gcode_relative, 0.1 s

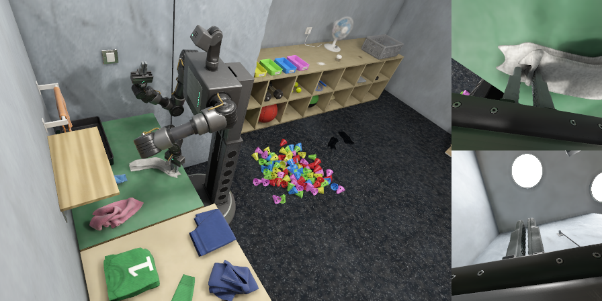R 343 -196 1291, -11 29 95, -99 -10 -8, 6. L 257 108 776, 0 0 -100, 58 -81 0, 19. Base. Camera 602 1188 2058, -38 -62 -69, -91 39 15

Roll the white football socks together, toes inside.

T1 G91 G1 X0.0 Y0.0 Z0.0 A0.0 B0.0 C0.0 S8.0
T2 G91 G1 X-1.4 Y1.9 Z-0.1 A0.0 B0.0 C0.0 S25.2
